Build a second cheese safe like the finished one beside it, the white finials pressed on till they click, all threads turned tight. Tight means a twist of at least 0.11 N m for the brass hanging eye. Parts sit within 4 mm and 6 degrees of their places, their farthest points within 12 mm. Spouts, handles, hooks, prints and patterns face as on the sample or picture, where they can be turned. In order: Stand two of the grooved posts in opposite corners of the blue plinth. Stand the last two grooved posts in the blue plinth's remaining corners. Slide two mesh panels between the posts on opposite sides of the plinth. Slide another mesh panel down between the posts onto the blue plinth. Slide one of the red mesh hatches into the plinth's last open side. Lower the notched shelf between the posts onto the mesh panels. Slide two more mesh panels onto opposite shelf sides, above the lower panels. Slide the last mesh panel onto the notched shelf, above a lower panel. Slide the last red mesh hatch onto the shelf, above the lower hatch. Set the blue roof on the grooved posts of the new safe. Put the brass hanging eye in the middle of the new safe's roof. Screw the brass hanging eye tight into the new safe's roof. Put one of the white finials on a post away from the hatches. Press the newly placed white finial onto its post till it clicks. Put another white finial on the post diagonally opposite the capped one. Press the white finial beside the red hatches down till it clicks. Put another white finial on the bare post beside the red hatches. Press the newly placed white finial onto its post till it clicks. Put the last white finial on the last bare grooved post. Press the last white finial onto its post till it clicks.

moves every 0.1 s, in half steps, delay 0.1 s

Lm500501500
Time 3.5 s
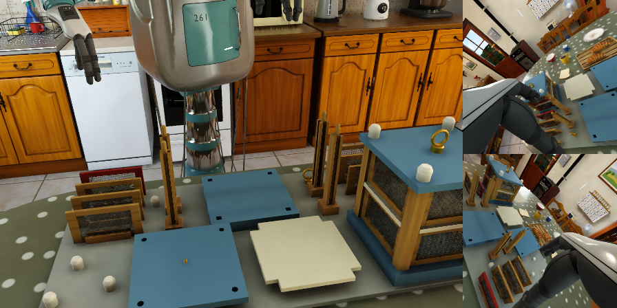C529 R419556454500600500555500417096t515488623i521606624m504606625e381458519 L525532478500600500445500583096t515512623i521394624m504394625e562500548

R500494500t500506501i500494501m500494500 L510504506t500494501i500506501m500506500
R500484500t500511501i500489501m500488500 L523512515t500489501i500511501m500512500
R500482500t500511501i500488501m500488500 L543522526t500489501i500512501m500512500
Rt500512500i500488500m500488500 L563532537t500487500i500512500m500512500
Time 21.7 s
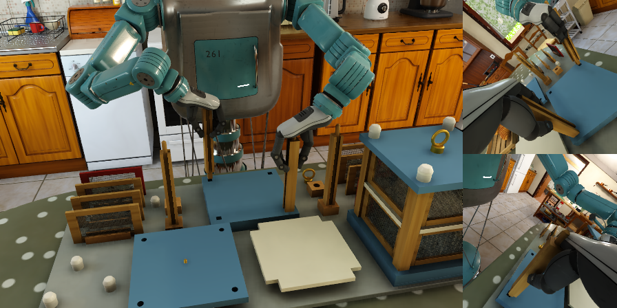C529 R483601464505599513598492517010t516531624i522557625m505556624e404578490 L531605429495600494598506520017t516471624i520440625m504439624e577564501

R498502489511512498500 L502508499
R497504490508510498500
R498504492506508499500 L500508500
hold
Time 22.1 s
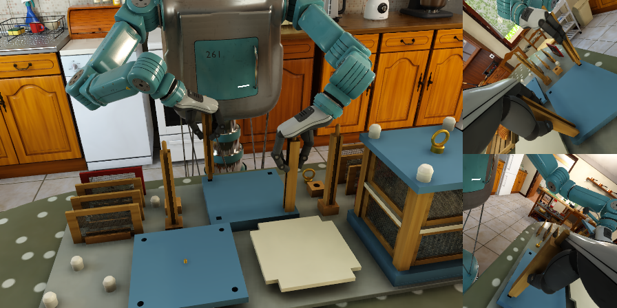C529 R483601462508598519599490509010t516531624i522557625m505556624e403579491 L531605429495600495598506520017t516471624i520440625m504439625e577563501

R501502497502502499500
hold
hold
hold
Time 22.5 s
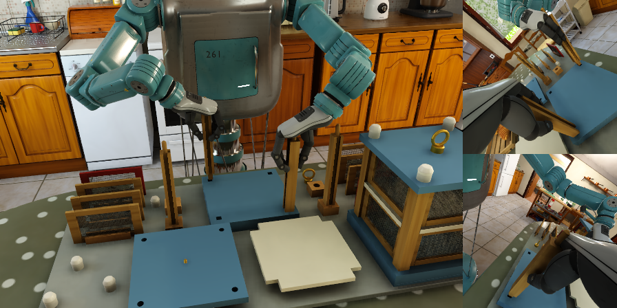C529 R483602462509598520599490507010t516531624i522557625m505556624e403579491 L531605429495600495598506520017t516471624i520440625m504439625e577563501

hold
R499500503
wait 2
R500502500
hold
Rt502518495m500498499
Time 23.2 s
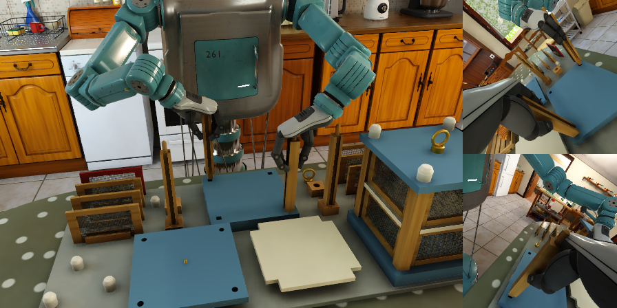C529 R483602462509598520599490507010t516531624i522557625m505556624e403579491 L531605429495600494598506520017t516471624i520440625m504439625e577563501

hold
R499502498499498503500
R501504497
R501506497
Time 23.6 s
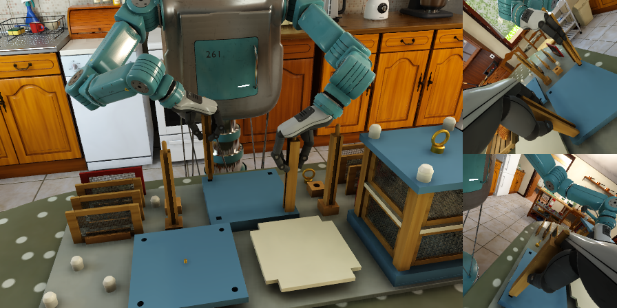C529 R482602462507598520599491508010t516532624i522557625m504556623e403579491 L531605429495600495598506520017t516471624i520440625m504439625e577563501

R500510500
R500514500
R500516500
R500518500
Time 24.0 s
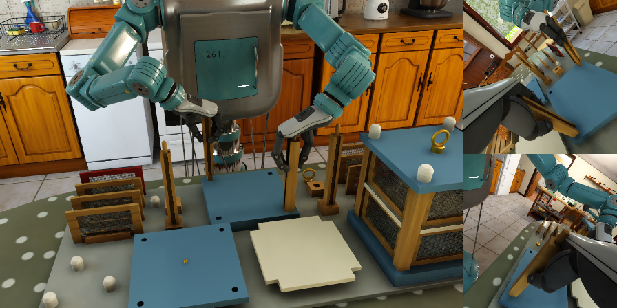C529 R482604462508598520599491507010t517532624i522557625m504555623e403580492 L531605429495600494598506520017t516471624i520440625m504439625e577563501

R500518500
hold
hold
hold
R499514498t502521492i498483493m500498499
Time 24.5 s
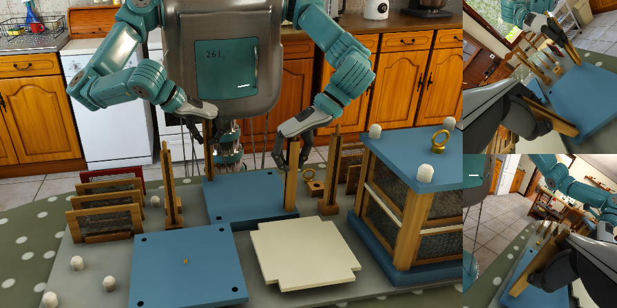C529 R483605462508598520599491507009t517532624i522557625m504555623e403580492 L531605429495600494598506520017t516471624i520440625m504439625e577563501

Rt504532485i498476488m500495497
R498520501t504534483i498474487m500494497
R498524501500500500500t504536483i498473487m500492497
R497528499t504536483m500496500
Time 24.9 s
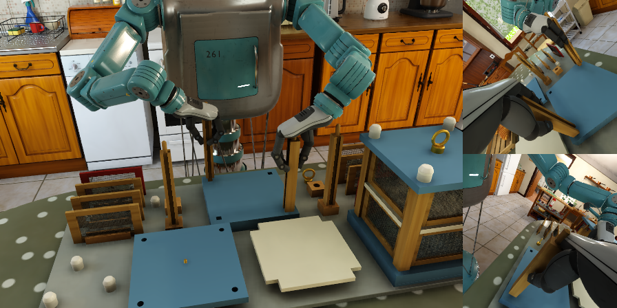C529 R482606462508598520599490508006t516533624i521557626m504550620e403580492 L531605429495600494598506520017t516471624i520440625m504439625e577563501

R497530499t505535483m500497499
R498532501
R498532501
R498526501
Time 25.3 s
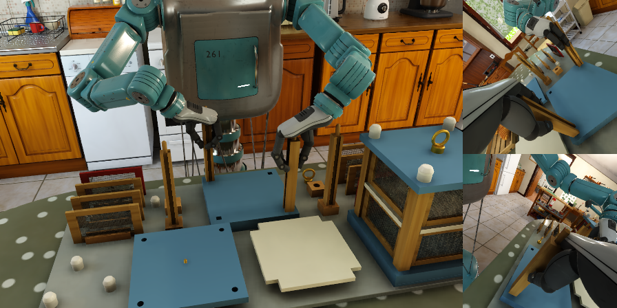C529 R482609462508598520599490507004t517533624i522557626m504547620e403581493 L531605429495600494598506520017t516471624i520440625m504439625e577563501

Rt503535483
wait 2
R498516501t501519494i498486495 L497508499t500490497i500506498m500502499
R498510501t501500500i500499500 Lt500499500i500501500m500501500
R500508500t500499500i500501500m500501500 L496508498t500501500i500499500m500499500
R499504498t500499500i500502500m500502500 Lt500501500i500498500m500498500
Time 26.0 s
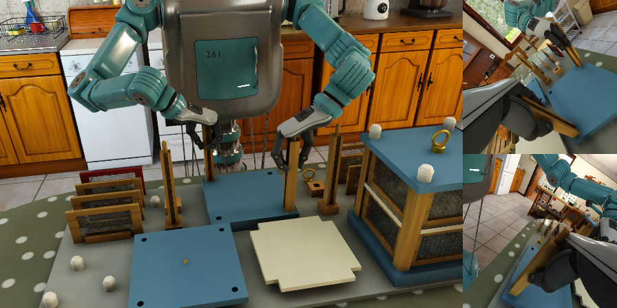C529 R482608462508598520599491507007t517531624i523558626m504547620e403581493 L531605429495600494598506520019t516473624i520439625m504438625e577563501

R499502498t500499500i500503500m500503501 L500506500t500501500i500497500m500497500
R500498500t500498500i500503500m500504501 L500500500t500502500i500497500m500496500
R500484500t499493500i500511500m499513503 L500482500t499508499i500490500m500490500
R500466500t499488500i500518499m499520504 L500456500t499515499i500485500m500486500
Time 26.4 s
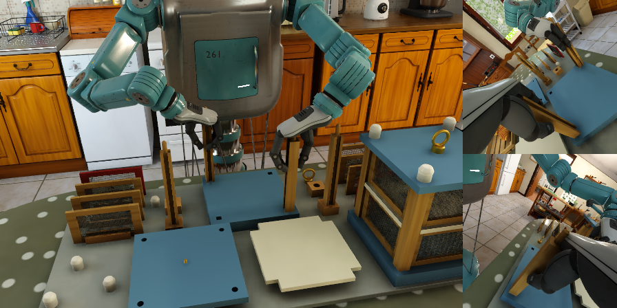C529 R482608462507598520599491508011t517530624i522560626m504551621e403581493 L531605429495600495598506519024t516475624i520436625m504435625e577563500

R500438500t499485500i499524498m500523504 L500424500t499513500i501484501m500485501
R500422500t499487500i498517499m500521502 L498404501t500508500
R500412500i499507500e501458474 L498396501i501495500
R500410500i499499501 L501404502500496500500
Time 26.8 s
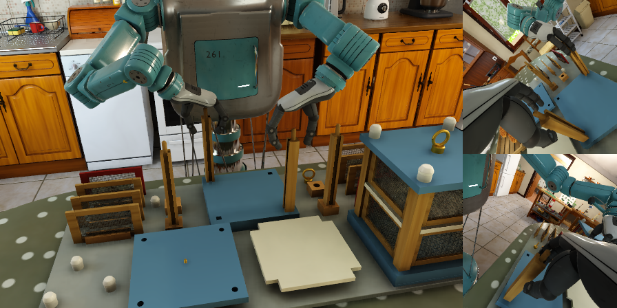C529 R482592462508598520599490507053t515513624i521584625m504579625e403574488 L531585429495600495598506519054t515488624i521420626m504419626e578554498

R500416500 L506428503502482499500
R499426498500502500500 L516454504502466499500e538486513
R497444490498510501500 L529478506502450499500e556502525
R491460480498524501500 L537494511502438499500e563512532
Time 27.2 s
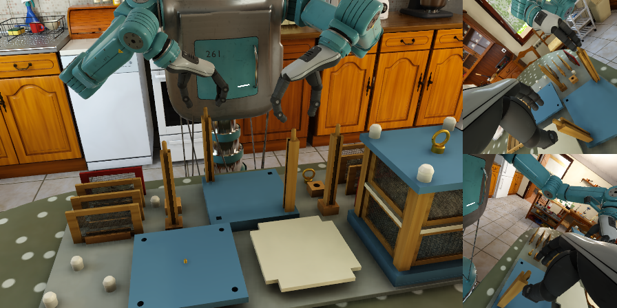C529 R482576461508598519599491505054t515512624i521581625m504581625e404567484 L534573430497600494591505541055t516488624i521419625m504419626e585551501

R481480460495542503500 L538506513504432500500
R472492445493556504500 L537508511504432500500
R470502437492566507500 L536510509504432500500
R472510440493570509500 L536510509503432501500
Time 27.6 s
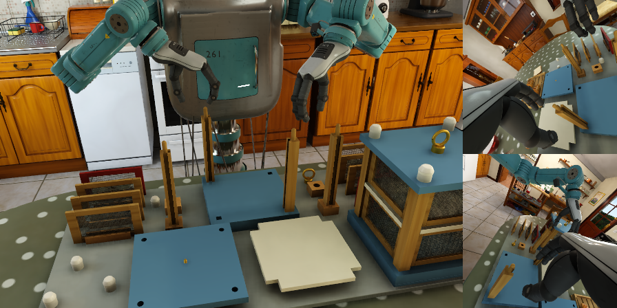C529 R477573450511599511594494467054t515512624i521581625m504581625e398564486 L542575432501600496560503580055t516488624i521419625m504419626e595553507

R474512444493572509500 L536514509503430501500
R475514445493572509500 L537514511504430502500
R475514442494572510500 L539512512504432502500
R474514441497572511500 L541514511503434501500
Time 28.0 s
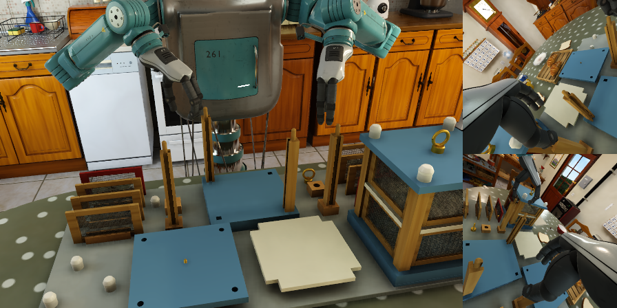C529 R471576438507600502565497424054t515512624i521581625m504581625e396563486 L550577435501600499513501599055t516488624i521419625m504419626e599555511

R474514436499570510500 L538512510503446501500
R472514433499566510500 L531508510503462501500
R475510442501552509500 L517504506501480502500
R482506457501534506500 L505500501500494500500
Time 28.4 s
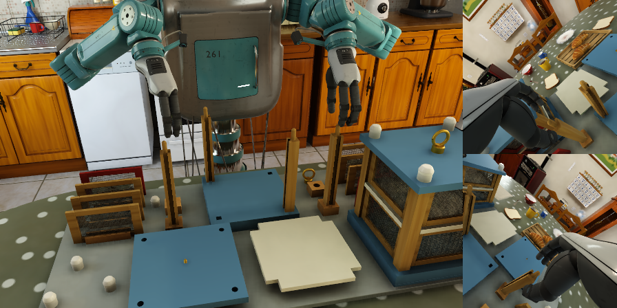C529 R466578425502600500527499404054t515512624i521581625m504581625e401562483 L557579437500600500484500599055t516488624i521419625m504419626e600555511

R489504477499516503500
hold
hold
hold
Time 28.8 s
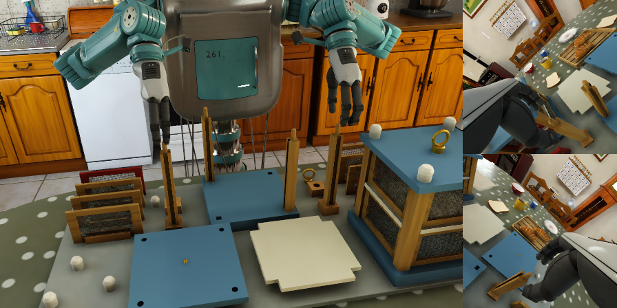C529 R464579421500600500517500401054t515512624i521581625m504581625e404561482 L557579437500600500483500599055t516488624i521419625m504419626e600556511

R503520501t500504500i500497500m501498501 L501522502t500496500i500503500m500503499
R501542502t500506500i500495500m501496501 L501544502500502500500t500494500i500505500m500505499
R500566500t500506500m500495500 L500566500i500505500e506526515
R500580500t500505500i500495500m500495500 L500580500t499496500i500505500m500504500e505530516
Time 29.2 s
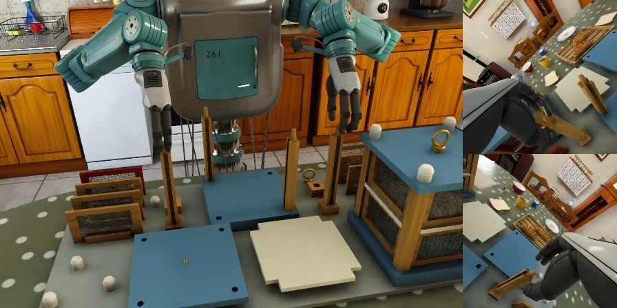C529 R464587421500600500517500401046t515516624i521577625m504578626e403565484 L557587437500600500484500599046t516484624i521423625m504423625e600559513

R500584500t500504500i500495500m500495500 L500584500t499496500i500505500m500504500
R500576500t500504500i500495500m500495500 L500576500i500505500m500504500
R500556500t500504500i500495500m500495500 L500554500t500497500i500505500m500504500
R498534501t500504500i500495500m500495500 L501534502t500497500i500504500m500504500
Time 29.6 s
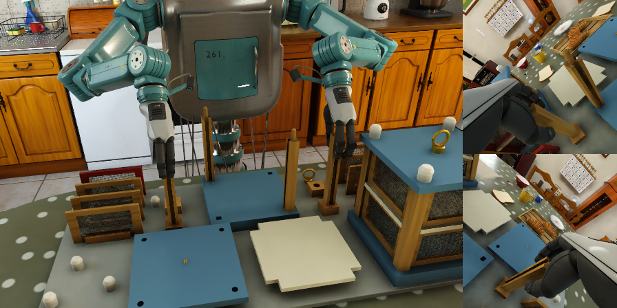C529 R464601421500600500517500401037t515520624i521572625m504572625e402571487 L557601437501600500484500599038t515481624i521428625m504427625e600565516

R500514500t500504500i500495500m500495500 Lt500497500i500504500m500504500
Rt500504500i500495500m500495500 L500504500t500496500i500504500m500504500
Rt500504500i500495500m500495500 Li500504500m500504500
Rt500504500i500494500m500495500 Lt500496500i500504500m500504500
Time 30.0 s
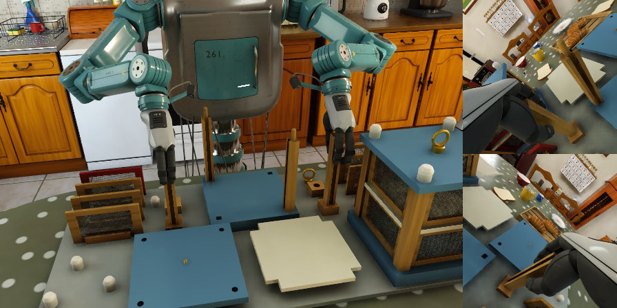C529 R464604421500600500517500401025t515525624i521566626m504566625e402573488 L557604437500600500484500599029t515477624i521434625m504432625e600567517

Rt500504500i500494500m500495500 L500500500i500504500m500504500
R500496500t500505500i500494500m500495500 L500496500t500496500i500505500m500504500
R500476500t499500500i500499500m500495500 L500478500t500496500i500505500m500504500
R501456502500496500500t500505499i500496499m500499499 L498456501500502500500i500505500m500504500
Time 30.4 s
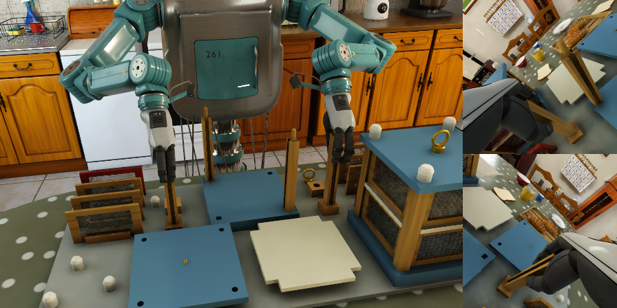C529 R464604421500600500517500401019t515527625i521561626m504562626e402573488 L557604437500600500484500599022t515474624i521438625m504436625e600567517

R508450502500478500500t501512497i500492497m500497498 L493450509500510500500t500501500i500500499m500504500
R519456501501458502500t502520494i500488496m500496497 L483456519500524500500t500499500i500502499m500499500
R528468500501444502500t502521493i499487495m500494497 L468464533500542500500t501491498i500505498m500501499
R538476501500434500500t502521493i499486495m500493497e505476488 L456470544501556502500t501483496i499510498m500502499
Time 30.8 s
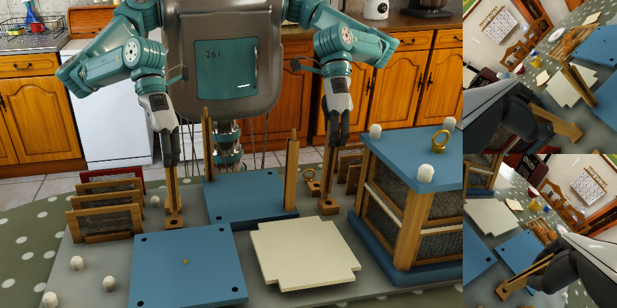C529 R466594422499600500537500407017t515528624i521560626m504561625e401568486 L554594440501600500497500600021t515474624i521439625m504438625e602563516

R540484502501430497500t502520494 L452476549501562502500t502479494i499513496m500506498
R539490503501430497500 L453484551500566500500
R538494501500430500500 L454490548500568500500t502481494i499515495m500507497
R538496501500430500500 L457492546503566501500e509490504
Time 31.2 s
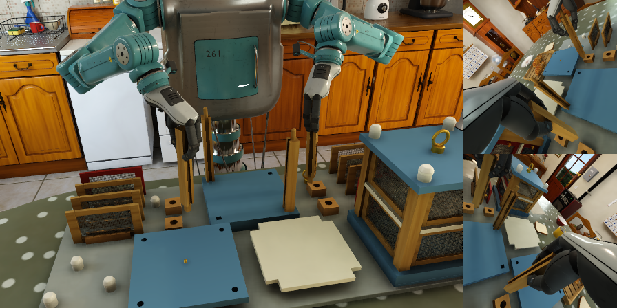C529 R476591422500600500582500442017t515529624i521560626m504561625e406564482 L543589451501600500548500588017t515471624i521440626m504438625e606561520

R539500503500430500500 L456494544503566501500
R540502502499430498500 L456498547501568502500
R543506502499430498500 L454502548501568502500
R543512502500434500500 L453506551500566500500
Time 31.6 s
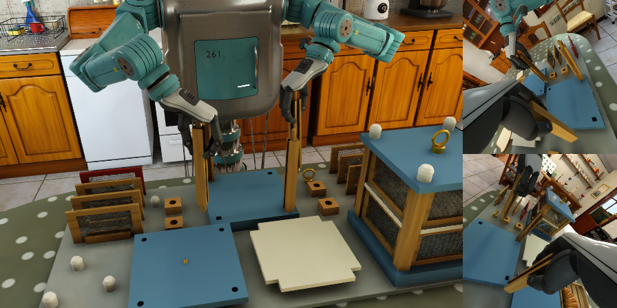C529 R485591423500600500599500490017t515529624i521560626m504561625e419561476 L534589461500600500584500555017t515471624i521440626m504439625e606560519

R536518502498450501500 L452514549500560500500
R522520501498468501500 L456522544500550500500
R507514500498484501500 L470526532502536499500
L484526516502520499500
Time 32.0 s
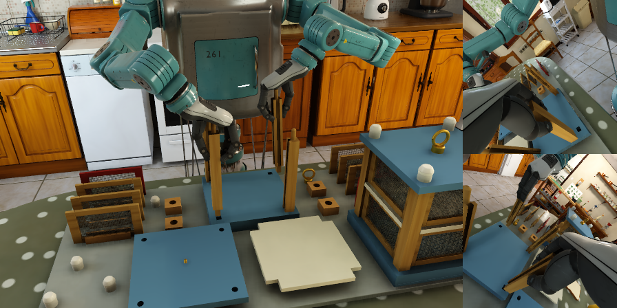C529 R490595423500600500599500517017t515529624i521560626m504561625e430558474 L525593470501600500598499520017t515471624i521440626m504439625e602563516

L496516505500508500500
L499506503
L500500500501500502500
R500500500 L500500500
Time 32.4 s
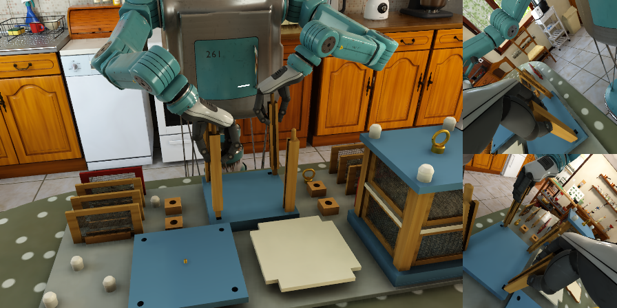C529 R490595423500600500599500517017t515529624i521560626m504561625e430558474 L524595471500600500599500517017t515471624i521440626m504439625e601565516

hold
hold
R500502500503500501500 L501500502500498504500
R501504497506500499500 L499502503502496511500
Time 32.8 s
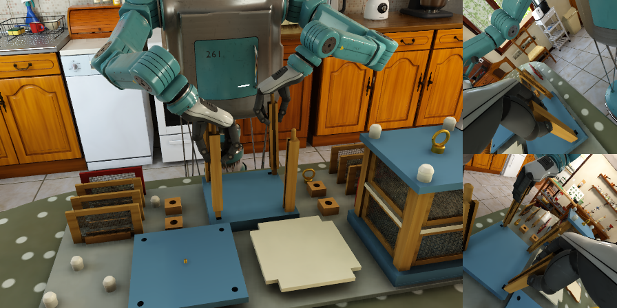C529 R490595423499600500599500517017t515529624i521560626m504561625e430558474 L524595471499600501598501517017t515471624i521440626m504439625e601565517

L499502503502496511500
R502502499504500500500 L501502502502496508500
hold
hold
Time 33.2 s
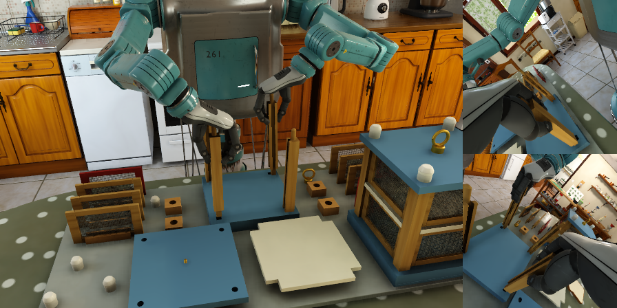C529 R490596423500600504599499517017t515529624i521560626m504561625e433557474 L524595472493600502598507520017t515471624i521440626m504439625e603567519

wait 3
L500498500501500502500
L500492500
L499492498503500505500
L498494497506500506500
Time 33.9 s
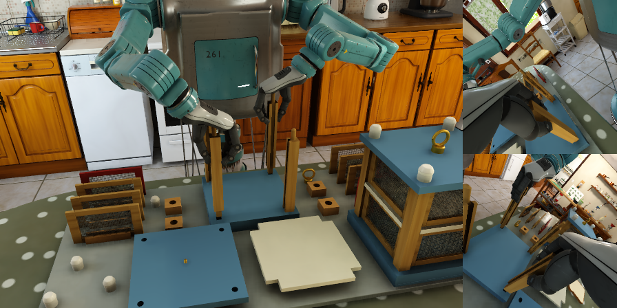C529 R490596423500600504599499517017t515529624i521560626m504561625e433557474 L524595472492600502598507520017t515471624i521440626m504439625e603566519

L498498497506500506500
L499498498505500504500
hold
hold
